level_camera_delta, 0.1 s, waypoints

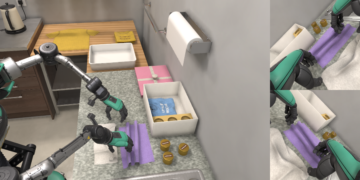R -68 827 582, -1 100 4, 90 0 43, 46, tips 15 16 124, 21 78 125, 4 77 125, -13 78 121, -27 80 109. L -96 829 762, -1 100 -4, -98 -1 18, 47, tips 15 -16 124, 21 -78 125, 4 -77 125, -12 -78 122, -28 -80 109. Base. Camera 890, 0 64 77, 100 0 0

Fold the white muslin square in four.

R500498500500500500499t500500500i500500500m500500500r500499500l500500500 L500498500500500502499t500500499i500500500m500500500r500500500l499500500 B500500500
